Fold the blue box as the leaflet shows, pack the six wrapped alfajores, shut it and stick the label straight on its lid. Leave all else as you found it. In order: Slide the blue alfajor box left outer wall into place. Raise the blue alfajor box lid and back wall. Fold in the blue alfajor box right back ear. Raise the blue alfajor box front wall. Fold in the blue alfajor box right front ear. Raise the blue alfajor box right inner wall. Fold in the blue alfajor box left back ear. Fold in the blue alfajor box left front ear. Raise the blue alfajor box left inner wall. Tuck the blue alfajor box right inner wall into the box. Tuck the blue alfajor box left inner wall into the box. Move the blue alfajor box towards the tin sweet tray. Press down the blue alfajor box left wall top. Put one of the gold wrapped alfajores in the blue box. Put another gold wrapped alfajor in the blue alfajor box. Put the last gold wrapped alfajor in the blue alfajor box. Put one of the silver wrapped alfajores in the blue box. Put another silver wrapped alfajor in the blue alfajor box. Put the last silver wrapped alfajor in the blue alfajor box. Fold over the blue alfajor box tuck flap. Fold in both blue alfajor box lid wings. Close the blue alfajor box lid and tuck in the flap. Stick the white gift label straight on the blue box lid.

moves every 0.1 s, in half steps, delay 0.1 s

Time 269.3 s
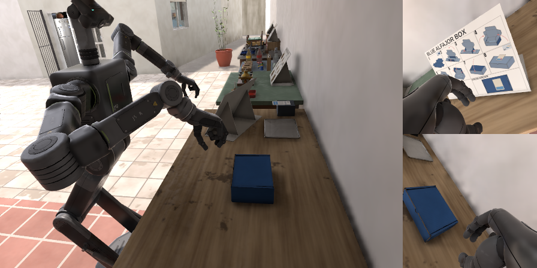C525 R502594430509600503594490532025t516528624i523566625m506568625r490540566l478539559e419566368 L477615637512599499401512508037t515479625i524427626m506427626r490460566l479461560e392519628

Rt500503500m500498500r500500497l500501498
Rt500499501i500501501m500499500r500500501l500500501
R502502498i500502500 L502500498
R504502497r500500502l500500502
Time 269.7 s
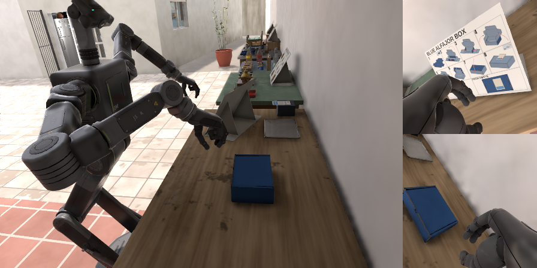C525 R502594430509600503594491532020t516530624i524565625m506566625r490540564l478539558e419566368 L477615637512599499401512508037t515479625i524427626m506427626r490460566l479461560e392519628

L504500497
R504502497
hold
hold
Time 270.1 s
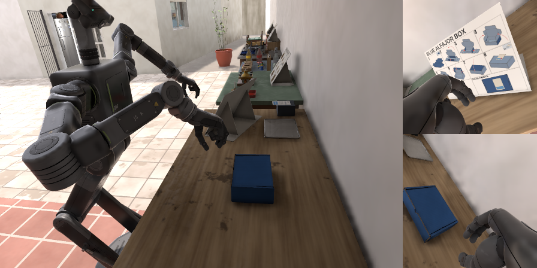C525 R502595430509600503594491532024t515527625i524566625m506566625r490540566l478539560e419566368 L477616637512599499401512508037t515479625i524427626m506427626r490460566l479461560e392519628

hold
B500503498
B500509495
B499516492
B499522488
